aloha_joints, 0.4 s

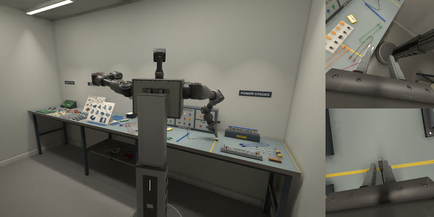R joints 81 33 -129 71 -68 -11 -126, 509 -489 54, -9 -46 -88, -98 18 1, 20. L joints 125 73 -115 102 -75 48 45, 429 400 411, -5 -65 -76, -99 -8 13, 44. Torso joints 916. Base. Camera -1076 -295 659, 95 22 -21, 23 -97 1
[2.184, 1.279, -2.013, 1.781, -1.310, 0.837, 0.777, 0.40, 1.407, 0.580, -2.250, 1.243, -1.194, -0.196, -2.194, 0.18, 0.916, 0.000, 0.000, 0.000]

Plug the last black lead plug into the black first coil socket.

[2.182, 1.279, -2.014, 1.781, -1.307, 0.836, 0.777, 0.40, 1.302, 0.543, -2.181, 1.092, -1.175, -0.210, -2.242, 0.18, 0.917, 0.000, 0.000, 0.000]
